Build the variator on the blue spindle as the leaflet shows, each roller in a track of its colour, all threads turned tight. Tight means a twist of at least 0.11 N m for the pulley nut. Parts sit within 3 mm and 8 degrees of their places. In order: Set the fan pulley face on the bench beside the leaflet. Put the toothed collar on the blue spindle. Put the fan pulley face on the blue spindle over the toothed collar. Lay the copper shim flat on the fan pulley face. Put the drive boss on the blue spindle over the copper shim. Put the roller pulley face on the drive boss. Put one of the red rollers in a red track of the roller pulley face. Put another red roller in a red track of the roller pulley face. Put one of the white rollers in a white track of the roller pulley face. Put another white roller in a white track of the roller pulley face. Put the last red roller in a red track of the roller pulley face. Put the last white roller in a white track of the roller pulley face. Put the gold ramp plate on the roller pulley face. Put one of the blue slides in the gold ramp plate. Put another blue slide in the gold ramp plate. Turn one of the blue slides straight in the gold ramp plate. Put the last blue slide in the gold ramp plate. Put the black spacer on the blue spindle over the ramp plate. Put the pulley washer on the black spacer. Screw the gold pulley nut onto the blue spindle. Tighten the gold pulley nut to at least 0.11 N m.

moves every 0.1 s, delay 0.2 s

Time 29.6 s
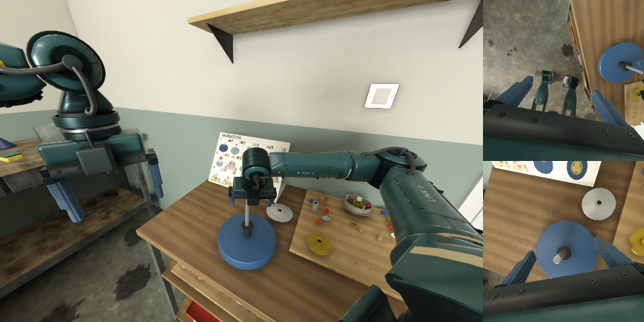C524 R509586361499589545600500502110e584541332 L448547309500600501586499552110e403505250 E470525

R536520523487487499500
R534530521489487498500e516506488
R532535519490488498500e510504492
R531537519490489497500e506507496
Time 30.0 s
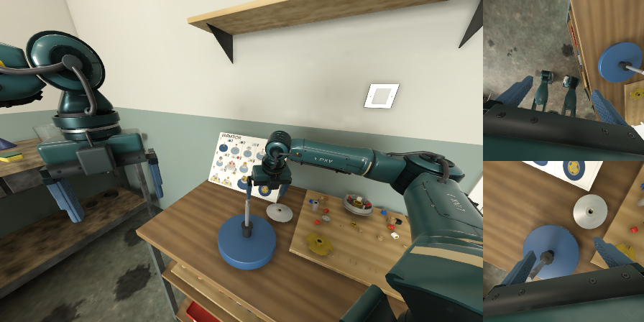C524 R522588370494596527598500519110e594541326 L448547309500600501586499552110e403505250 E470525

R530539518490489497500e500508500
R529539518491489497500
R529537518492490496500
R526534515493491496500
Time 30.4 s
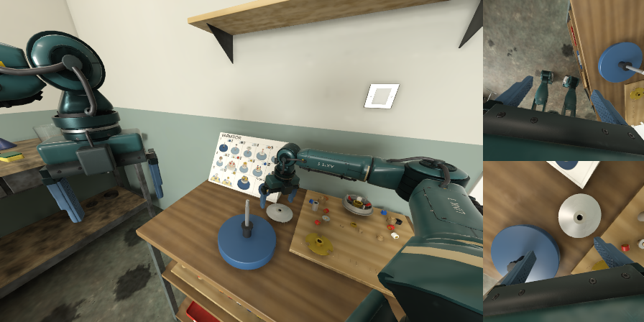C524 R535604378495599510594501535110e597544324 L448547309500600501586499552110e403505249 E470525

R519527511495494497500
R511518506497496498500
R504509503
hold
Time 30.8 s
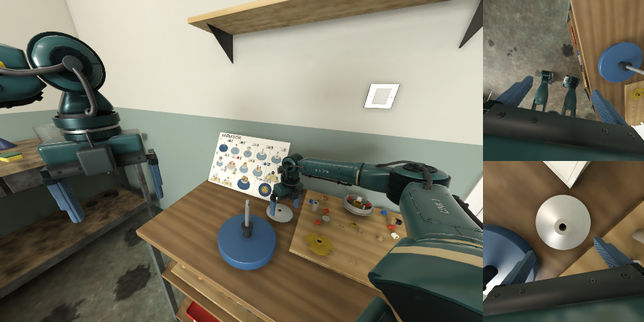C524 R544617383499600500589500545110e594547326 L448547309500600501586499552110e403505249 E470525

hold
hold
R501509500500501500500e501507499 Le502504500
R501518501501502500500
R501523501
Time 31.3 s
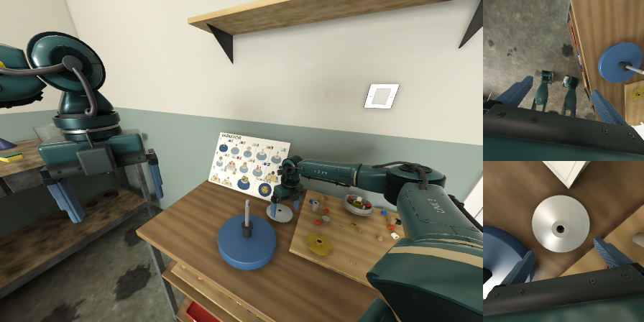C524 R545618384500600500589500546110e593548327 L448547309500600501586499552110e403505250 E470525

R500520501
R499514503
R497506506
R496501507
